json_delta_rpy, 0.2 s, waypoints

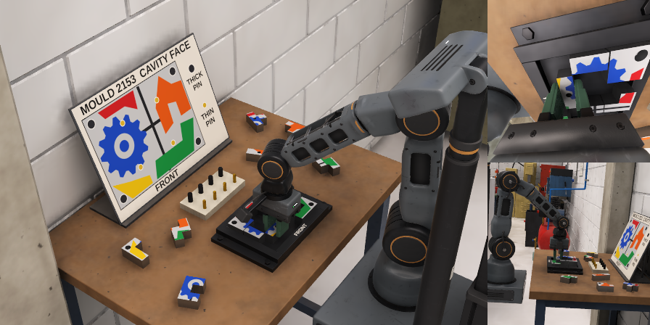R 341 99 40, -1 1 -100, 100 1 -1, 21. Base. Camera -335 1098 1165, 48 -63 -62, -80 -60 -2

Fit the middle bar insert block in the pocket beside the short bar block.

{"arm": {"position": {"x": -0.2, "y": 0.1, "z": -0.1}, "rotation": {"roll": 0.1, "pitch": 0.0, "yaw": 0.0}, "grip": 0.39}, "base": {"forward": 0.2, "left": 0.0, "turn_left": 0.0}}
